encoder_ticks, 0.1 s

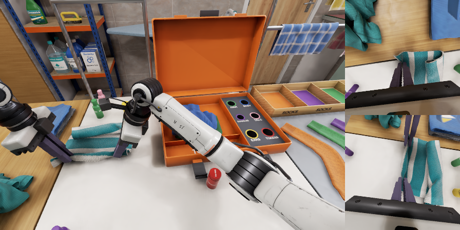R joints 53 -7 -47 74 -127 92 -35, 476 146 823, -2 47 -88, 100 3 0, 7. L joints 50 55 -42 95 80 -98 -58, 473 309 821, 0 -21 -98, 100 2 0, 6. Torso joints 292. Base. Head -5 42. Camera 153 -7 1267, 74 -7 -67, -9 -100 0
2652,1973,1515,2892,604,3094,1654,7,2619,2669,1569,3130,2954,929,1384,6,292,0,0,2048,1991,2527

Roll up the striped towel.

2657,1972,1516,2890,606,3097,1655,6,2624,2668,1569,3128,2955,924,1385,4,292,0,0,2048,1991,2526
